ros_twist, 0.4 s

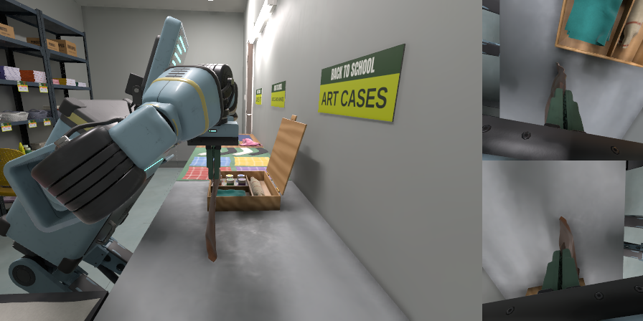R 415 -223 228, -1 7 -100, -99 -10 0, 2. L 392 0 226, 1 -3 -100, 99 11 1, 2. Base. Camera 495 -791 398, -3 97 -23, 100 3 2

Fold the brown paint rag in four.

right_twist: {linear: {x: 0.071, y: 0.011, z: -0.035}, angular: {x: -0.02, y: 0.02, z: 0.02}}
right_gripper: {position: 0.000}
left_twist: {linear: {x: 0.069, y: 0.010, z: -0.036}, angular: {x: -0.02, y: 0.02, z: 0.00}}
left_gripper: {position: 0.000}
cmd_vel: {linear: {x: 0.000, y: 0.000}, angular: {z: 0.000}}
